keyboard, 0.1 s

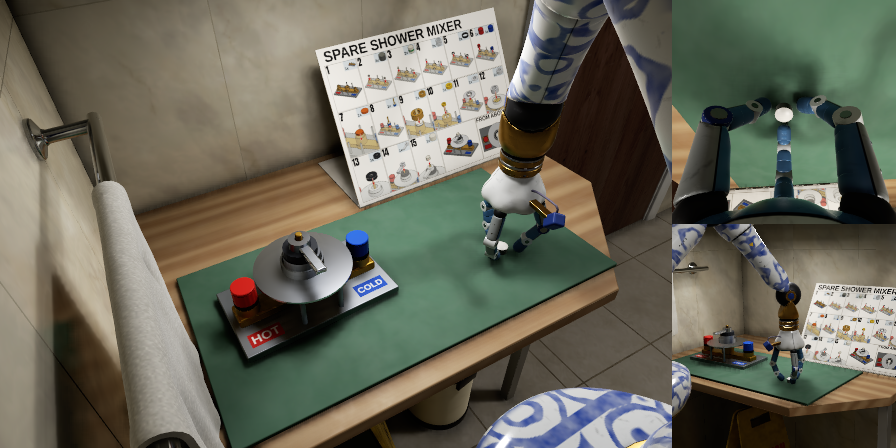R 241 540 585, 0 100 1, -98 0 19, 35, tips 0 -25 147, 22 12 147, -22 13 147. Camera 566, -4 64 77, 100 6 0

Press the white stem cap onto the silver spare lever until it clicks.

> x13 thumb 0 6 0 index -5 -3 0 middle 5 -3 0
